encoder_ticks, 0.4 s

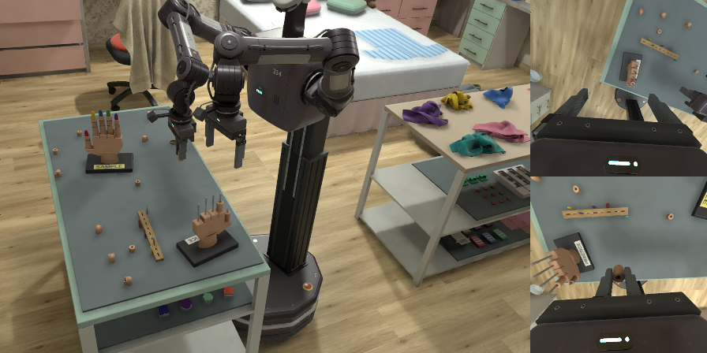R joints 122 10 -115 92 -70 30 5, 485 -13 1098, 0 0 -100, -25 -97 1, 21. L joints 147 24 -140 81 -84 52 126, 528 249 1265, 0 0 -100, 0 -100 0, 110. Torso joints 798. Base. Camera 1218 1073 1978, -58 -56 -59, -74 66 10
3433,2167,738,3097,1250,2391,2102,21,3725,2321,458,2966,1095,2641,3483,110,798,0,0,2048

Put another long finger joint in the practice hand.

3433,2174,738,3102,1252,2389,2100,0,3724,2316,461,2965,1095,2641,3487,110,798,16,82,2143
